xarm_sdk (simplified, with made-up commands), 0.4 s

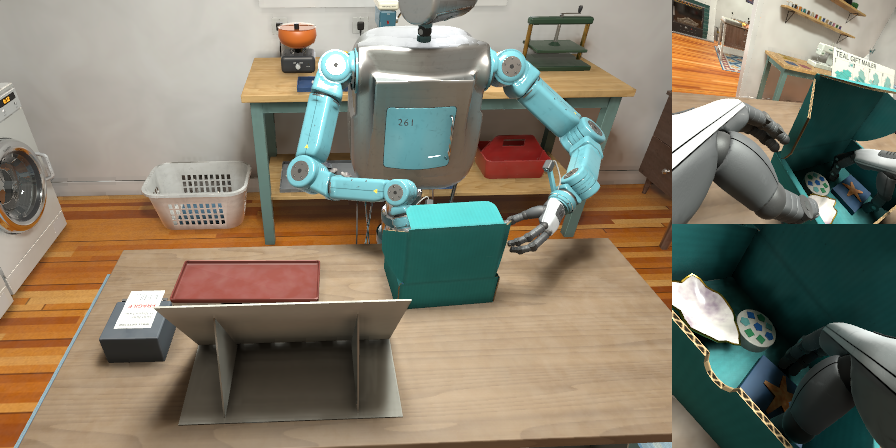R 508 -54 797, 1 0 -100, 97 24 1, 66, tips 15 7 124, 21 88 125, 4 89 125. L 505 158 925, -9 -86 -50, -99 11 0, 69, tips 15 -4 124, 22 -87 125, 4 -89 126. Base. Camera 1404 -299 1592, -82 4 -57, 5 100 0
right.set_servo_cartesian([508.0, -54.4, 796.9, 179.7, 0.0, 103.9])
right.set_gripper_position(586)
right.move_thumb(14.6, 7.2, 123.9)
right.move_index(21.2, 87.6, 125.3)
right.move_middle(4.4, 89.1, 124.9)
left.set_servo_cartesian([504.9, 158.4, 924.8, -179.8, -59.8, -96.2])
left.set_gripper_position(610)
left.move_thumb(15.2, -4.3, 124.2)
left.move_index(21.7, -87.0, 125.0)
left.move_middle(4.1, -89.3, 125.6)
base.move(0.0, 0.0, 0.0)

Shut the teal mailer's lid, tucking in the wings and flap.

right.set_servo_cartesian([505.6, -56.5, 801.9, 180.1, 0.1, 103.7])
right.set_gripper_position(588)
right.move_thumb(15.1, 5.9, 124.0)
right.move_index(21.2, 86.9, 125.4)
right.move_middle(4.4, 87.1, 124.8)
left.set_servo_cartesian([511.8, 187.0, 954.0, -180.2, -60.1, -98.7])
left.set_gripper_position(616)
left.move_thumb(15.0, -4.0, 124.2)
left.move_index(20.7, -89.1, 125.2)
left.move_middle(3.5, -89.1, 125.0)
base.move(0.0, 0.1, 0.0)
